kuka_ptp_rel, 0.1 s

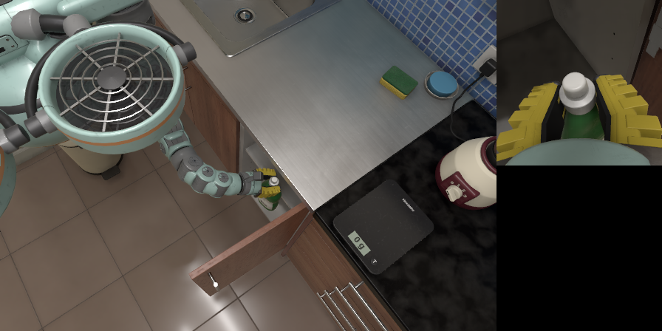R joints 86 9 7 16 76 -24 -80, 408 -442 255, 84 -34 -42, -38 -92 -1, 27. Torso joints 538. Camera 91 -697 1282, 25 31 -92, 82 -57 4

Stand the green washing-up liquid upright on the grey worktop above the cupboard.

PTP_REL {A1 1.46, A2 0.28, A3 0.68, A4 0.27, A5 1.04, A6 -0.83, A7 1.08}
GRIP(4.4)
